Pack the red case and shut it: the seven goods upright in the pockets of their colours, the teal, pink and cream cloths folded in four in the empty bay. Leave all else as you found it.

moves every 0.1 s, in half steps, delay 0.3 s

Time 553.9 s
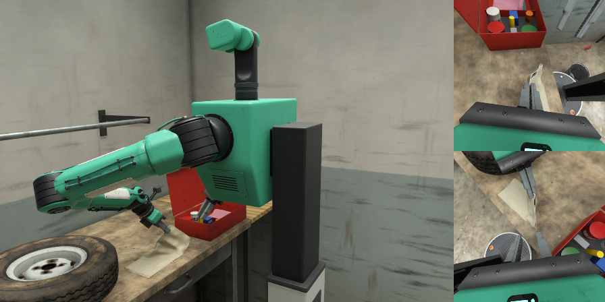C510 R468632595446581477460500591031e550563681 L437644588549577541564500423002e381570482

R455522495496502512500e496544486 L501498498
R453524495494502513500e517568475
R455524495494502513500e528576469
R464522494497500510500e517562473
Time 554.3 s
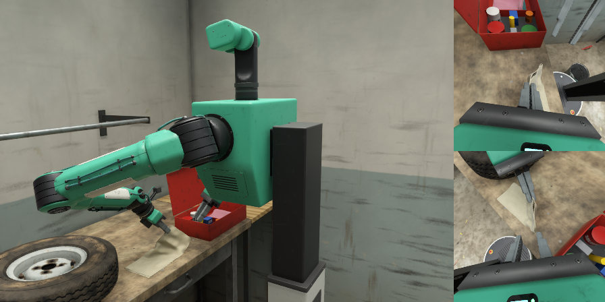C510 R463635595443578475460500592031e548566680 L437644588549577541564500423002e381570482

R472520493498500506500e502544478
R478520492
R482518491
R483518492
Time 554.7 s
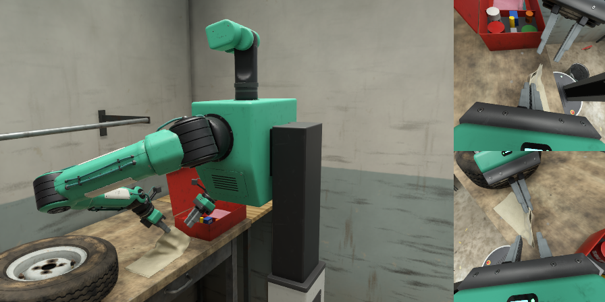C510 R453640594436572473461500592031e551580674 L437644588549577541564500423002e381570482

R485518490e487524487
R485518490e490526484
R485516490
R488512493
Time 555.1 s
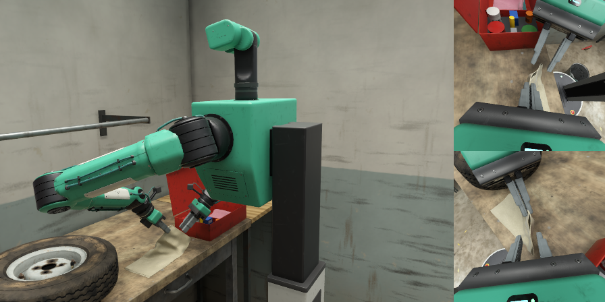C510 R449645593435571472461500592031e549586672 L437644588549577541564500423002e381570482

R492510494
hold
hold
hold
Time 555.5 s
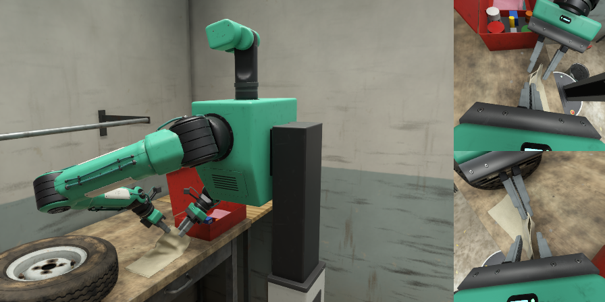C510 R445648591435571472461500592031e547590669 L437644588549577541564500423002e381570482

hold
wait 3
R502498501502500501493
Re507508495
hold
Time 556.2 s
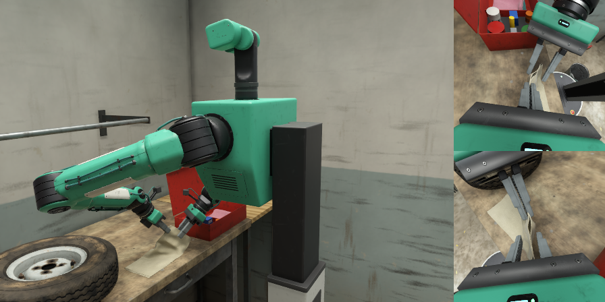C510 R445649591435571472461500592031e546591669 L437644588549577541564500423002e381570482

hold
hold
R501500498500500500493
R500500500
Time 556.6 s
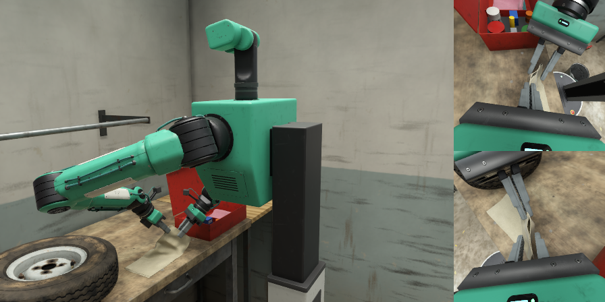C510 R445649591435571473461500592024e548592668 L437644588549577541564500423002e381570482

R500498500500500500494
R501498498
hold
hold
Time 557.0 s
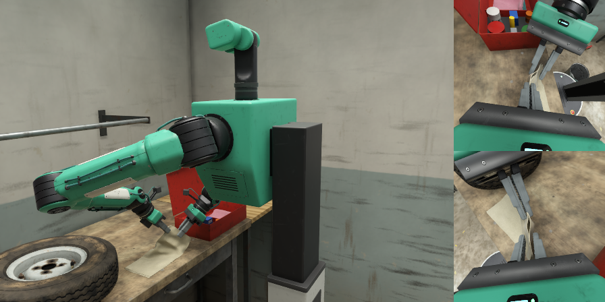C510 R444649591435571473461500592017e547592668 L437644588549577541564500423002e381570482

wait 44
R501498498500500500496
hold
R500498500500500500497
hold
hold
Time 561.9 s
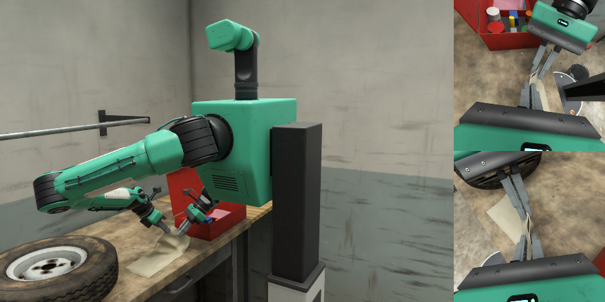C510 R444649591435571473461500592005e547592668 L437644588549577541564500423002e381570482

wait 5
L501498498500500500510
hold
hold
hold
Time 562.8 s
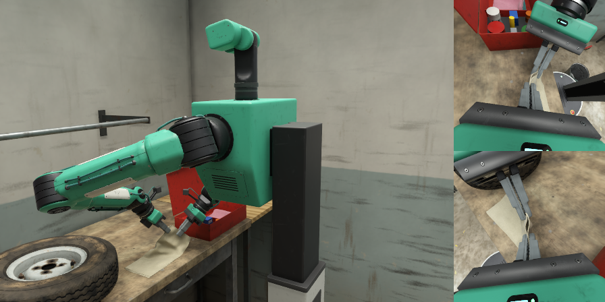C510 R444649591435571473461500592003e547592668 L437644588549577541564500423002e381570482

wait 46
L501498498500500500512
hold
hold
hold
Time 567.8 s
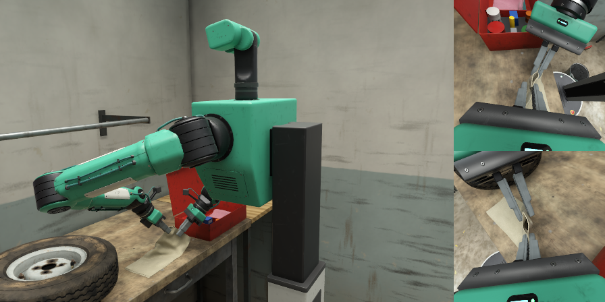C510 R444649591435571473461500592003e547592668 L437644588549577541564500423012e381570482

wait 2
L499494494
L492484488
L484470482
L476460476
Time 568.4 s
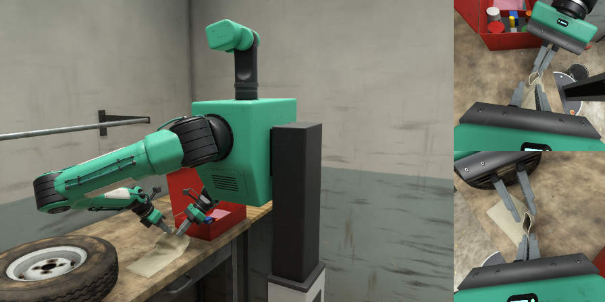C510 R444649591435571473461500592003e547592668 L437644588549577541564500423024e381570482

L468452466497498503503
L461444453495494506500e488448454
L467454458493492505500
L485478477
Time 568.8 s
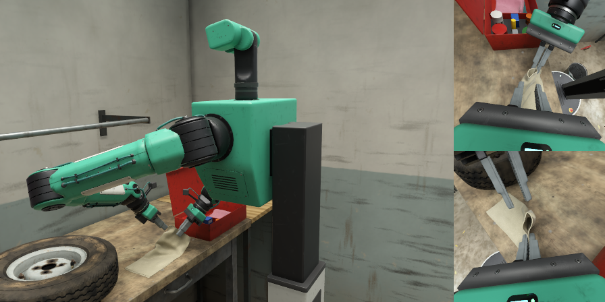C510 R444649591435571473461500592003e547592668 L432637584549577541564500423024e380567478

hold
hold
hold
hold
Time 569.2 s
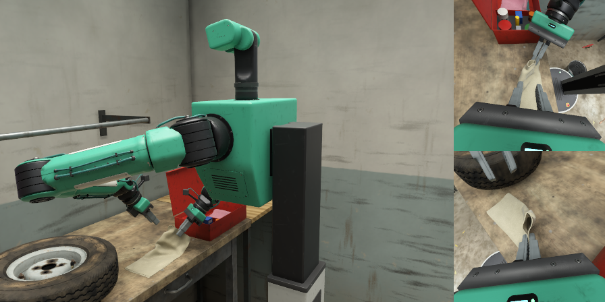C510 R444649591435571473461500592003e547592668 L427630577545580540567499426027e379558469

R503498497
hold
hold
hold
hold
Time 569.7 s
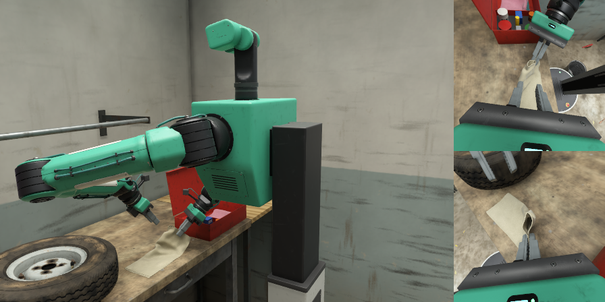C510 R444649591435571473461500592003e547592668 L427630577545580540567499426027e379558469

hold
L503498500
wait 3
R501490496498502496500 L480472471495494506504
R501482493498506490500 L458448443491488511508
